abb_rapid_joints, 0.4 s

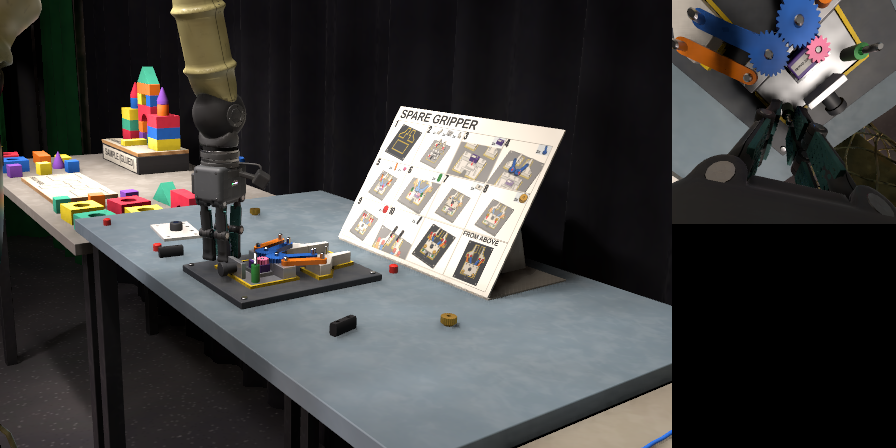R joints 145 -13 13 130 10 -13 75, 532 -73 46, 0 -1 -100, -91 -41 0, 18. Torso joints 617. Base. Camera -122 -1125 408, 63 73 -25, 76 -65 2
MoveAbsJ [144.9,-12.9,13.4,130.0,9.8,-13.1,74.9], vmax, fine, tool0;
g_MoveTo 18.0;
Set_torso [616.5];
Set_base [0.0,0.0,0.0];

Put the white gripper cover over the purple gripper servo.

MoveAbsJ [147.0,-12.7,13.7,130.4,9.9,-14.8,74.8], vmax, fine, tool0;
